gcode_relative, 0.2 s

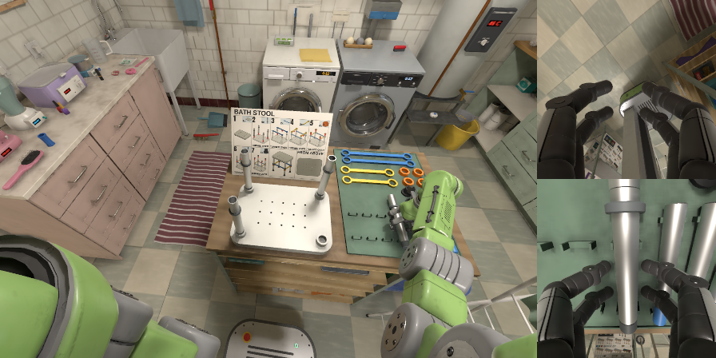R 550 -437 36, 0 0 -100, 5 -100 0, 35, tips 18 -25 146, 18 25 146, -18 26 146, -18 -25 146. L 162 588 157, 0 0 -100, 82 -58 0, 34, tips 18 25 147, 18 -25 147, -18 -25 147, -18 25 147. Base. Head 8 52. Camera 108 10 805, 61 8 -79, 14 -99 0

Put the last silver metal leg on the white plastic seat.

T1 G91 G1 X0.4 Y-0.2 Z-3.0 A0.0 B0.0 C0.0 S34.2
